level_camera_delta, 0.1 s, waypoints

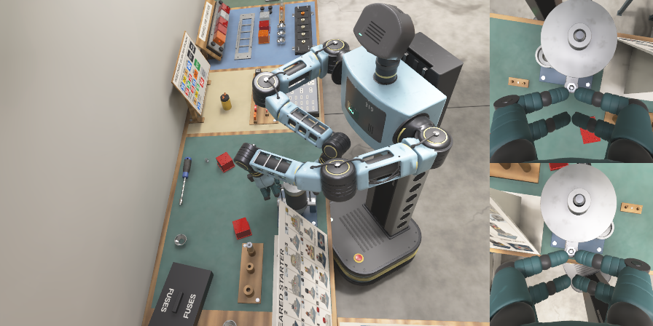R 61 1170 732, -31 95 -3, -8 0 100, 6, tips 19 -11 109, 19 12 109, -19 9 108, -19 -8 108. L -78 1170 737, 31 95 3, 7 1 -100, 5, tips 19 11 109, 19 -11 109, -19 -8 108, -19 8 108. Base. Camera 2124, -13 80 59, 99 16 0

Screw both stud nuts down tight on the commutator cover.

R501500501500493500502t500499500i500501500m500503501r500497501 L500500499500493500501t500500500i500500500m500497501r500503502 B500500500
